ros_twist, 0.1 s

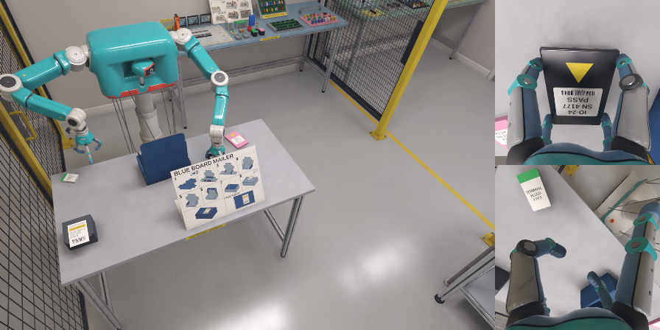R 340 -352 1003, 1 -1 -100, 4 100 -1, 46, tips 0 -29 111, 96 0 109, 0 30 111, -95 0 110. L 550 252 884, -1 0 -100, 65 -76 -1, 126, tips 0 72 123, 65 0 125, 0 -70 123, -66 0 124. Base. Camera 1692 -203 2185, -59 34 -74, 44 89 5

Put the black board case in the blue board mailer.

right_twist: {linear: {x: 0.000, y: 0.000, z: 0.000}, angular: {x: 0.00, y: 0.00, z: 0.00}}
right_gripper: {position: 0.046}
right_thumb: {thumb_x: 0.000, thumb_y: 0.000, thumb_z: 0.000}
right_index: {index_x: 0.000, index_y: 0.000, index_z: 0.000}
right_middle: {middle_x: 0.000, middle_y: 0.000, middle_z: 0.000}
right_ring: {ring_x: 0.000, ring_y: 0.000, ring_z: 0.000}
left_twist: {linear: {x: -0.001, y: 0.000, z: 0.165}, angular: {x: 0.00, y: 0.00, z: 0.00}}
left_gripper: {position: 0.114}
left_thumb: {thumb_x: 0.000, thumb_y: 0.000, thumb_z: 0.000}
left_index: {index_x: 0.000, index_y: 0.000, index_z: 0.000}
left_middle: {middle_x: 0.000, middle_y: 0.000, middle_z: 0.000}
left_ring: {ring_x: 0.000, ring_y: 0.000, ring_z: 0.000}
cmd_vel: {linear: {x: 0.000, y: 0.000}, angular: {z: 0.00}}
